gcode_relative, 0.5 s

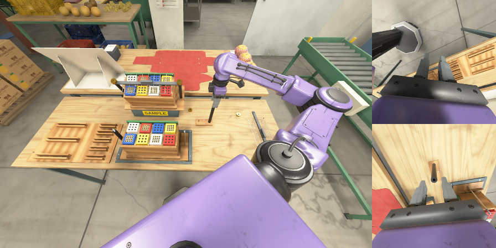R 426 -398 184, 0 1 -100, -85 53 0, 38. L 310 384 322, 0 0 -100, 94 35 0, 26. Base. Head -31 57. Camera 111 -36 666, 47 -28 -83, -51 -86 0

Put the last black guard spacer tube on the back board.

T1 G91 G1 X0.0 Y-0.4 Z-45.4
